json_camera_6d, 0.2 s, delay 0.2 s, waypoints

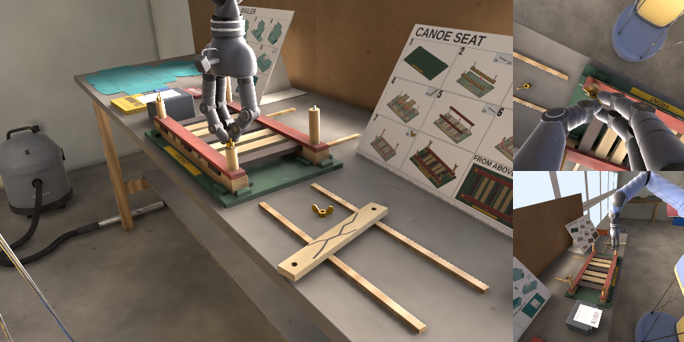R -48 -76 857, 1 91 41, -79 -24 57, 0, tips 0 -5 175, 15 7 178, -15 5 176. Base. Camera 1244, -8 -90 -43
{"arm": {"position": [-0.048, -0.076, 0.857], "rotation": [-0.617, 0.331, -0.714, -0.787, -0.244, 0.567], "gripper": 0.000, "thumb": [0.000, -0.005, 0.175], "index": [0.015, 0.007, 0.178], "middle": [-0.015, 0.005, 0.176]}, "base": [0.000, 0.000, 0.000]}

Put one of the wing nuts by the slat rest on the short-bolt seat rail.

{"arm": {"position": [-0.038, -0.073, 0.853], "rotation": [-0.940, 0.160, -0.301, -0.341, -0.417, 0.842], "gripper": 0.000, "thumb": [0.000, 0.008, 0.169], "index": [0.015, -0.012, 0.168], "middle": [-0.015, -0.004, 0.172]}, "base": [0.000, 0.000, 0.001]}
